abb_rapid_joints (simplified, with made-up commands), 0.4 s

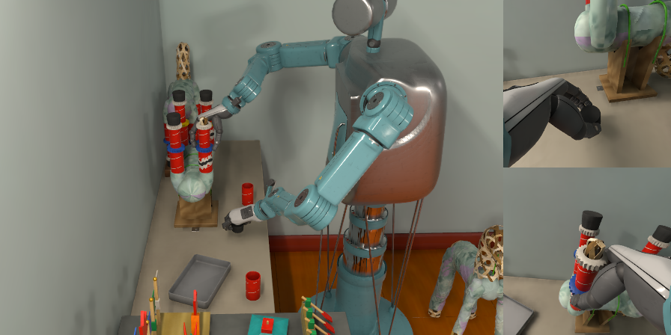R joints 82 31 -89 109 35 -72 116, 537 -38 334, 17 45 -88, 94 -35 0, 52, tips 15 13 125, 21 80 126, 4 78 125. L joints 46 24 -97 88 -14 -48 137, 436 10 62, 14 -56 -82, -97 -25 0, 36, tips 15 -21 124, 21 -71 126, 5 -72 125. Torso joints 369. Base. Camera 411 1487 1133, -1 -87 -50, -100 1 0
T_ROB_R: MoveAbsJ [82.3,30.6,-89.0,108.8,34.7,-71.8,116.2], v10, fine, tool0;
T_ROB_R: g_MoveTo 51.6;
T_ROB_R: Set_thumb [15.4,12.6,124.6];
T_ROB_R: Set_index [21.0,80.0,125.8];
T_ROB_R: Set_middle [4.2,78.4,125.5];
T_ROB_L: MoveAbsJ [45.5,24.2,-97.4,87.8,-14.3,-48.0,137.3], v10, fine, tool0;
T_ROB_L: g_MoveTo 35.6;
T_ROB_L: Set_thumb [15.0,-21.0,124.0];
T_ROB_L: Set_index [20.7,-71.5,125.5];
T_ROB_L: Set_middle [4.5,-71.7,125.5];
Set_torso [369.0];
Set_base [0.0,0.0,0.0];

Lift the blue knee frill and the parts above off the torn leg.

T_ROB_R: MoveAbsJ [82.3,30.6,-88.9,108.9,34.7,-71.9,116.2], v10, fine, tool0;
T_ROB_R: g_MoveTo 46.9;
T_ROB_R: Set_thumb [15.4,14.5,124.7];
T_ROB_R: Set_index [21.0,75.3,125.8];
T_ROB_R: Set_middle [4.2,75.8,125.5];
T_ROB_L: MoveAbsJ [42.2,21.5,-96.8,79.5,-19.4,-43.4,140.9], v100, fine, tool0;
T_ROB_L: g_MoveTo 20.2;
T_ROB_L: Set_thumb [15.0,-28.0,123.0];
T_ROB_L: Set_index [20.7,-66.5,124.5];
T_ROB_L: Set_middle [4.6,-69.3,125.0];
Set_base [0.0,-0.1,0.0];
